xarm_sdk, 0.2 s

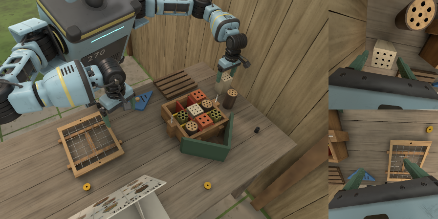R 437 -182 1000, 0 0 -100, 0 -100 0, 110. L 560 396 896, 0 0 -100, -29 -96 0, 81. Base. Camera 891 -446 1651, -42 47 -77, 73 68 2
right.set_servo_cartesian([437.2, -182.4, 999.9, -180.0, 0.2, 0.0])
right.set_gripper_position(850)
left.set_servo_cartesian([560.4, 396.5, 896.4, 180.0, -0.2, -17.1])
left.set_gripper_position(623)
base.move(0.0, 0.0, 0.0)

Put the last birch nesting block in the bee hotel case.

right.set_servo_cartesian([436.9, -182.6, 999.9, -180.0, 0.2, 0.0])
left.set_servo_cartesian([560.3, 396.5, 896.5, 179.9, -0.2, -17.1])
left.set_gripper_position(360)
base.move(0.1, 0.1, 0.0)
